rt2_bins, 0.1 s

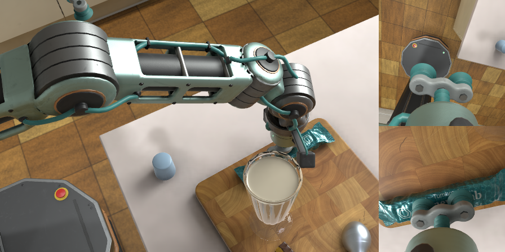R 687 -368 940, -1 0 -100, -100 -8 1, 40. L 455 -59 1164, 0 0 -100, 0 -100 0, 40. Camera 427 -758 1777, 13 53 -84, 91 -41 -11

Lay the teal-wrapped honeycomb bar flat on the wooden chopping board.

0 128 128 132 128 128 128 0 128 128 128 128 128 128 0
